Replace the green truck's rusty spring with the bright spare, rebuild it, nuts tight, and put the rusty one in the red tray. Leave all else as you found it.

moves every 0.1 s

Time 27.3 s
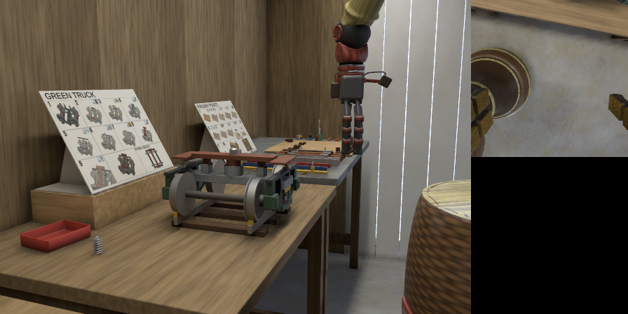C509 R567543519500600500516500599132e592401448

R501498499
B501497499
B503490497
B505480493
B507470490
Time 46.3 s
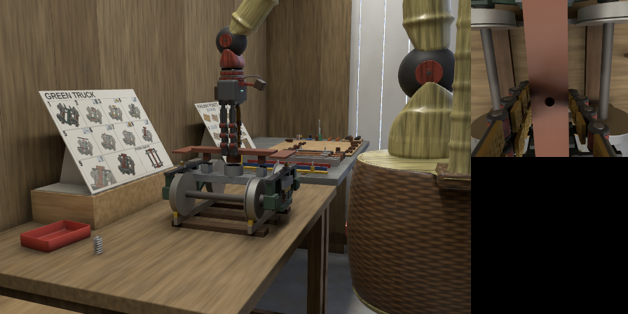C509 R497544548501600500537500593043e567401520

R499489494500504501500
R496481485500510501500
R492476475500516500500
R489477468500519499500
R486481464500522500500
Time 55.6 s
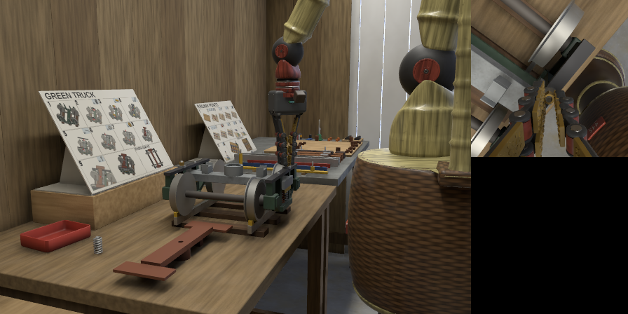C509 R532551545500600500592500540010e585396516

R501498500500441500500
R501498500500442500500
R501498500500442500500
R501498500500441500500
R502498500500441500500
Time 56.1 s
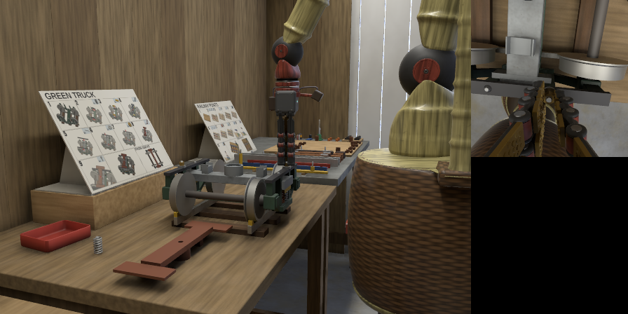C509 R532551545500600500513500599010e585396516

R502498500500441500500
R502498500500442500500
R502498500500442500500
R502498500500441500500
R502498500500441500500
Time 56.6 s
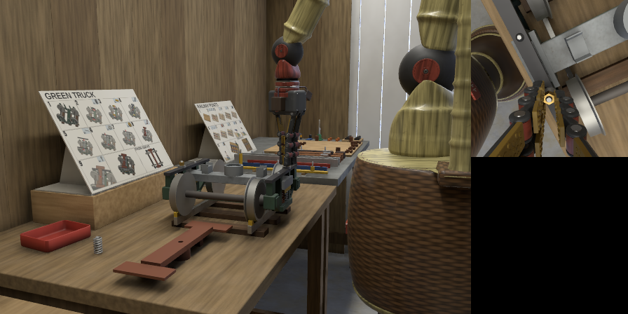C509 R532551545500600500422500563010e585396516

R502498500500441500500
R502498500500442500500
R502498500500442500500
R502498500500441500500
R502498501500441500500
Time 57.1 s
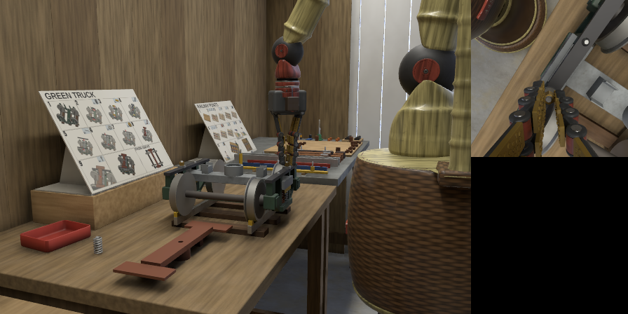C509 R532551544500600500406500466010e586396516

R502498501500445500515
R502498501500464500510
R502498501500485500500
hold
hold
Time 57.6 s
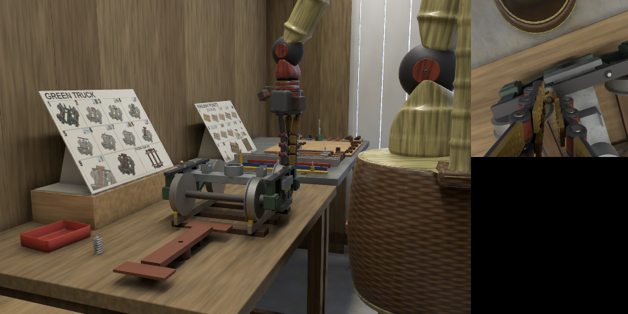C509 R532551544500600500436500423010e586396516

hold
hold
hold
R501499500500504500500
R501499500500524500500
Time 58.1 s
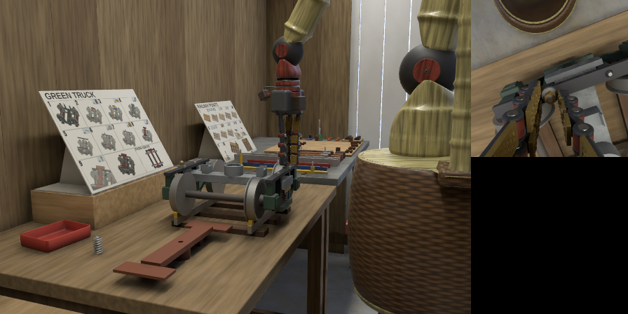C509 R532551545500600500435500424021e586396516

R501499500500547500500
R501498500500560500500
R501498500500562500500
R501499500500562500500
R501499500500562500500
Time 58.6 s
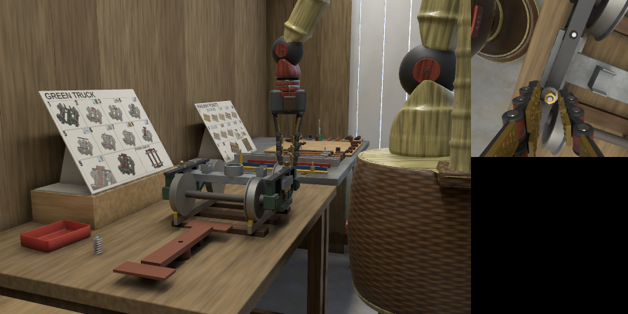C509 R532551544500600500400500509021e586396516

R501499501500563500500
R501498501500563500500
R501499500500562500500
R501499500500562500500
R501499500500562500500
